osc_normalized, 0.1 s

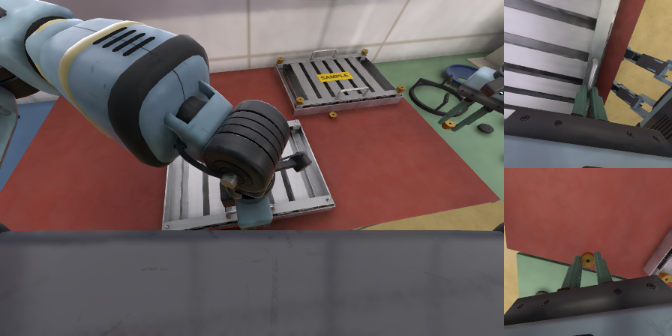R 523 -542 86, 1 0 -100, 77 64 0, 24. L 291 4 73, -1 0 -100, -99 -17 1, 7. Base. Head 0 60. Camera 189 0 420, 50 0 -87, 0 -100 0

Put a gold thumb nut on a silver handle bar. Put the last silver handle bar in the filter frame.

[0.000, 0.000, 0.000, 0.000, 0.000, 0.000, 0.71, 0.002, -0.009, -0.001, 0.000, 0.000, 0.000, 1.00, 0.000, 0.000, 0.000, 0.000, 0.000]
